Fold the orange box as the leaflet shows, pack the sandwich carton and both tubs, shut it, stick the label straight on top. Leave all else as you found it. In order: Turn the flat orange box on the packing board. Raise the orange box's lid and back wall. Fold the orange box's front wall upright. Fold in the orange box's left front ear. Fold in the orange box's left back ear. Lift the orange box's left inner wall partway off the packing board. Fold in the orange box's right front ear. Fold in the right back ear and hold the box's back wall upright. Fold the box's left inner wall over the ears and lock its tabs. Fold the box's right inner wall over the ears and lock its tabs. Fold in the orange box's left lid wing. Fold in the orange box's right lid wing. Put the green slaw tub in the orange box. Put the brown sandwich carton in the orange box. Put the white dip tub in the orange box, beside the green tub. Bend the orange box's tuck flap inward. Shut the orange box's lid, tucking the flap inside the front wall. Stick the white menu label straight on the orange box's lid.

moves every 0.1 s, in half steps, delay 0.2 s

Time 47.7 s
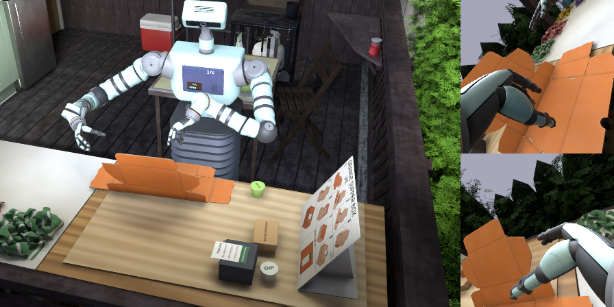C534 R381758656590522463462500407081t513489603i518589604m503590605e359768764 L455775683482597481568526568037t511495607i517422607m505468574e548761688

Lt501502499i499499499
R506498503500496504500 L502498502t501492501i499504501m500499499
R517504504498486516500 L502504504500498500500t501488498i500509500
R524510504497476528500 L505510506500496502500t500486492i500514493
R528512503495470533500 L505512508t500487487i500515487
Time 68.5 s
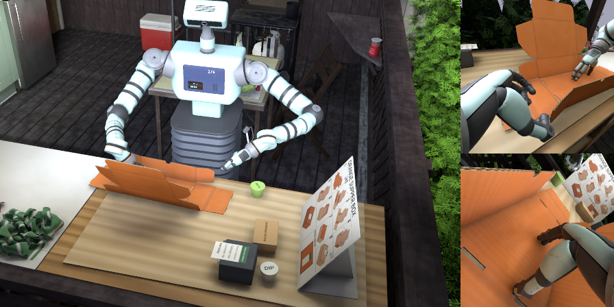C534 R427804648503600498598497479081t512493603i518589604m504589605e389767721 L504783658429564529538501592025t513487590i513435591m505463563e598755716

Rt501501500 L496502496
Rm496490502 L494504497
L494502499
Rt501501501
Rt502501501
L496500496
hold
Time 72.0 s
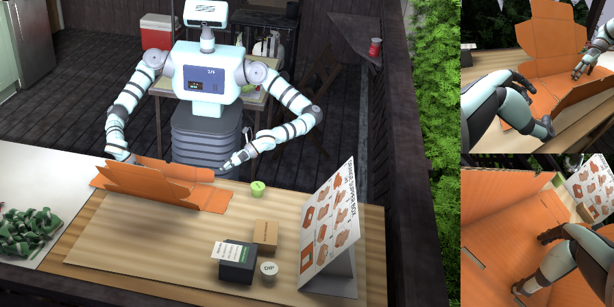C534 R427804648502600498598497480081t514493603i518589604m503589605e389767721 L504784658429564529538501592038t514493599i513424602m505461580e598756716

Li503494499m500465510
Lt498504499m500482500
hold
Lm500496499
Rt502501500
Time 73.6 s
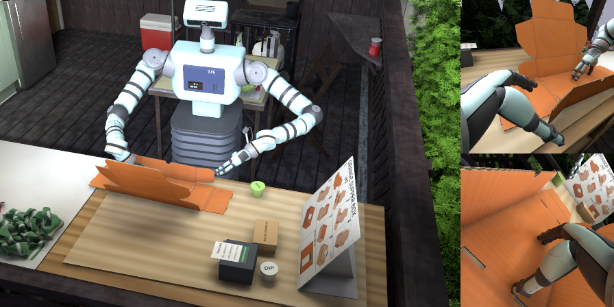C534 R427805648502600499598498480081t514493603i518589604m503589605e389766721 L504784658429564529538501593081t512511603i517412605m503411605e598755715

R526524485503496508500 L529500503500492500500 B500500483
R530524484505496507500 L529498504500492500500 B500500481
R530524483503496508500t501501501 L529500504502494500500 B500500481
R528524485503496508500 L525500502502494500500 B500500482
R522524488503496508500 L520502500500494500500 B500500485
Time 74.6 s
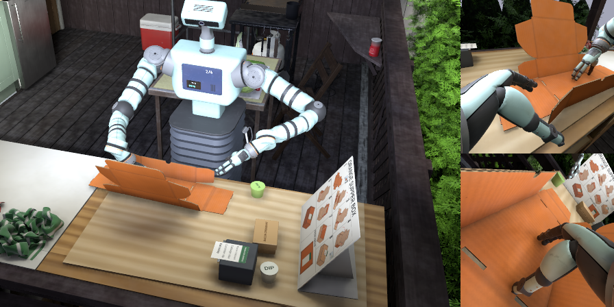C534 R427804648502600498598498479081t513494603i518589604m503590605e395763722 L504784658429565529538501592081t512511603i517412605m503411605e600749712

hold
hold
R497500497500500500500
hold
hold
R496512499503502505500t499499500m499499500 L498490500
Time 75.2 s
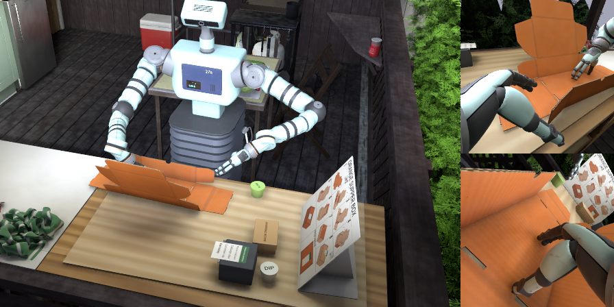C534 R427804647504600498598496480081t514494603i518589604m501587607e394763722 L504784657429564529539500592081t512511603i517411604m503411605e600750712

R491520496504504507500t499498501m499499500 L498486498500500500500
R491522496504504507500t498497500m499500500 L497490497502500500500
Rt498495499m499500500
Rt497493498
Rt497493497
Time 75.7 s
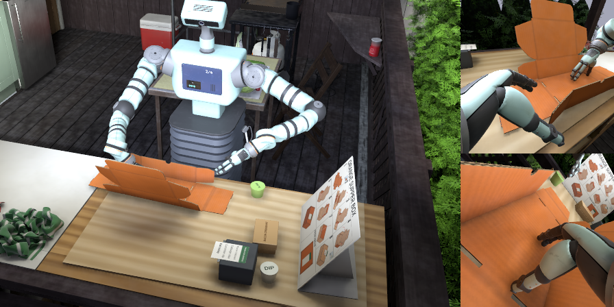C534 R426804647502600499598498479081t515495605i518589604m503588605e396761720 L504782657429564530539500592081t512511603i517411604m503411605e600749712

Rt496492497m498501501
hold
Rt498498499
Rt499500500
Rt499502500m497499502 Lt500493501i500504501m500503500
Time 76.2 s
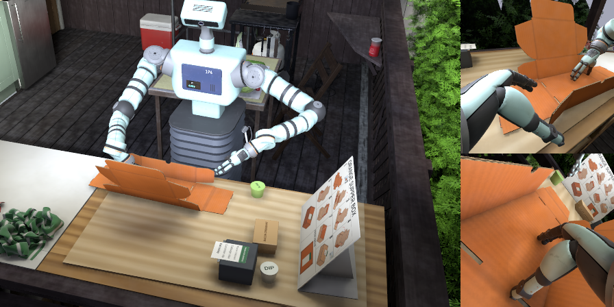C534 R426805646503600498598497478081t512488602i518589604m504590604e396761721 L503783657429564530539500592081t512511603i517411604m503411605e600749711

Rt500503501m496499503 L500504502501498504500t500487501i500510501m500508500
Rt500505501 L504508507500498508500t500484501i500514501m500512500
R498518500t500506502m496498503 L506508509500498510500t500487500i500512500m500512500
Rt500507502 L508508507501496512500t500494500i500511500m500512500
Rt501507502m496497502 L508510507501496512500t500494500i500504500m500507500
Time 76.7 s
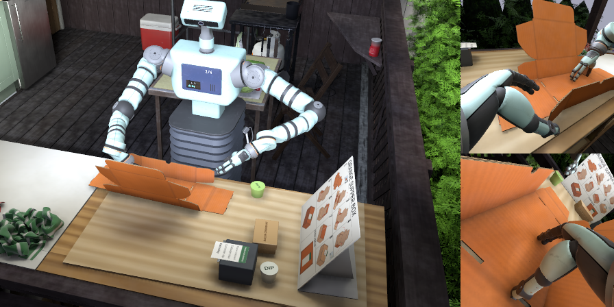C534 R425805646503600498598497478081t512490602i518589604m504591605e396761721 L504784658426561529537502593059t512495604i517425606m503422605e601751714

Rt501507502 L508510507500498510500i500504500m500505500
L508508507500498510500t500496500i500501500m500501500
Rt501506501 L506510509500496510500t501486498i500509499m500504499
Rt501505501m496496502 L506510509500496510500t500498500i500502500m500501500
L508508507501498512500t500503500i500499500m500502500
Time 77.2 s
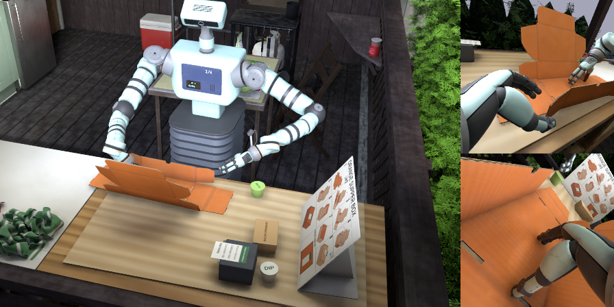C534 R426805646503600498598497479081t512491603i518589604m504591605e396761721 L506786661420553526534505594045t513488604i517432606m503430605e602756720

Rt501503500 L508510507503498512500
Rt502503500 L506510507502496510500
L506510507500496510500
Rm496495502 L508510507500496510500
Rt502503501 L508510509500498510500
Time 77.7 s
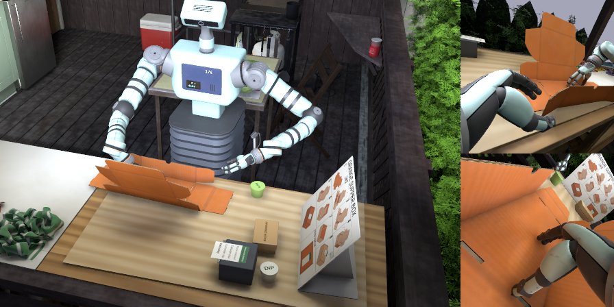C534 R426805647503600498598497479081t512492603i518589604m504591605e396761721 L508788664414545524530508595044t513488604i517433605m503432605e602764728

L504512509502498510500
L484522520509498504500
L462534531518498498500
L443530522516500497500
L433522500
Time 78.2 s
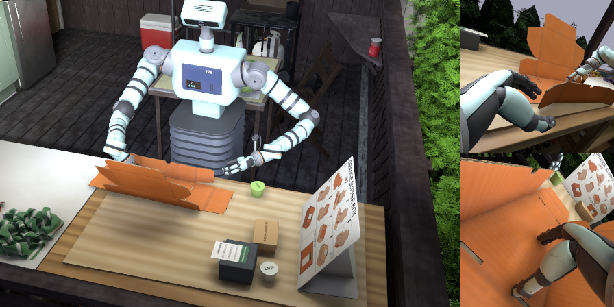C534 R426805647503600498598497479081t512491603i518589604m503590605e396761721 L506794669410537524527503596044t513489604i517432605m503432605e600770734

Rt503503501 L443512465
L460504437
Rm496496501 L462502426
Rt503503500 L454500430
L441500455e460492437
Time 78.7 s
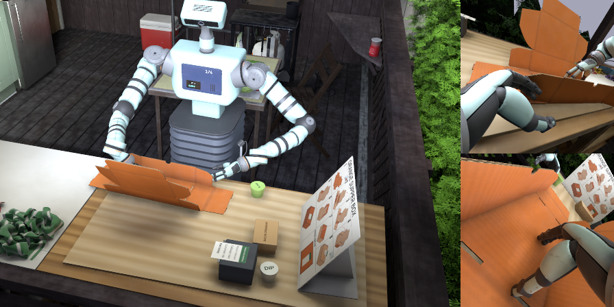C534 R426805646503600498598497479081t513491603i518589604m503590605e396761721 L492797660411537526528501596044t513489604i517432605m503433605e591773719

L430500480500498498500t500498501i500502500m500501501e466480438
L438498497t500495500i501504500m500504500
L455498508t500495500i501505500m500505500
Rm496495503 L468498511t500495500i500505500m500505500
L476500511t500496500i500505500m500505500
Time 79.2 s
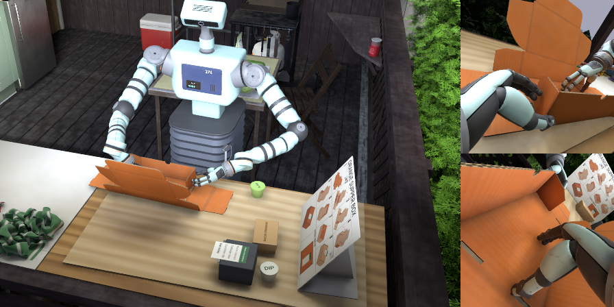C534 R426805646502600499598498479081t513492603i518589604m504590604e396761720 L477797655411537525528501596038t513486604i518436605m503435605e583771706

L479500509t500496500i500499500m500505500
L481500508t500496500i500498500m500505500
L485500507t500496500m500505500
Rt501502501 L487500507t500496500m500499500
L491500506t500495500m500499500
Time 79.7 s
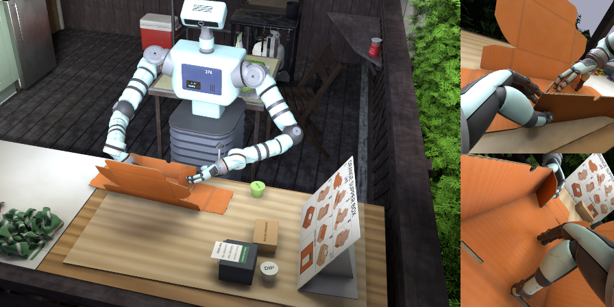C534 R426805646503600498598497479081t514492603i518589604m504590605e396761720 L471797658411538525527501596026t513480605i518438605m503443605e578777708

L493500506t500495500
Lt500496500
Lt500496499i500504500m500502500
L498500498t502482493i500513497m500507498
Lt504470485i499521493m500512495
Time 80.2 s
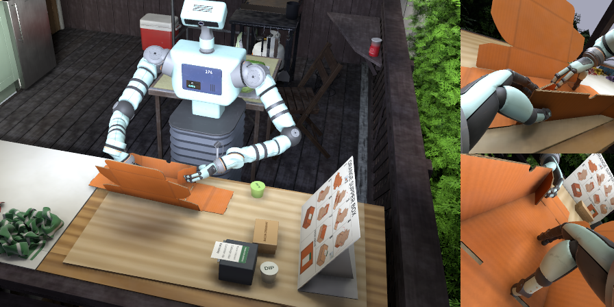C534 R426804646503600498598497479081t513492603i518589604m503589605e396761720 L470797659411538525527501596022t513475605i518438605m503442605e577779709

Rt501502500 Lt504469483i499521492m501512495
Lt503476487i500517493m501509497
Lt503479489i500515494
L505498493t502485493i500510496m500505498
L512498489t501491496i499506498m500503499
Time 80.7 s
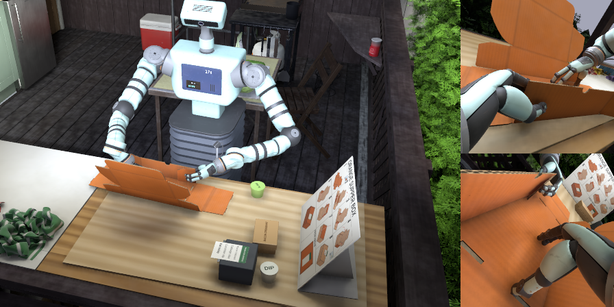C534 R426804646503600498598497479081t513492603i518589604m503590605e396761720 L470798660411538525527501596002t514464601i518449603m504450603e577779709

L528498486t500496498i500502499m500501499
Rt500501500m498494501 L545498482t500499500i501500500m500501500
L561498481t500500499i501499500m500500499e546438486
L568498481i501500500e540468514
Rm499494502 L564488474502496500500i500499500m500499500
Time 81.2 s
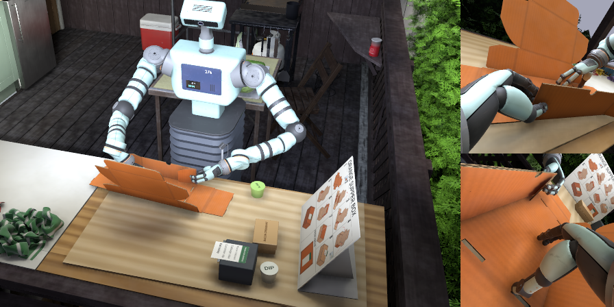C534 R426805646502600499598498479081t514493603i518589604m502591605e396761720 L479798656411537525527501596004t514465602i519448603m504449603e584769706

Rm499494502 L557476459504494499500t499512502i500492501m500492501
Rm500494502 L545480443506492499500t499520503i499484502m500486502
Rm500494503 L535488435506492499500t499524503i499480502m500482502
L519492455504494499500t499520502i499483501m500485501
Rt499502500m500493503 Lt500513500i500491500
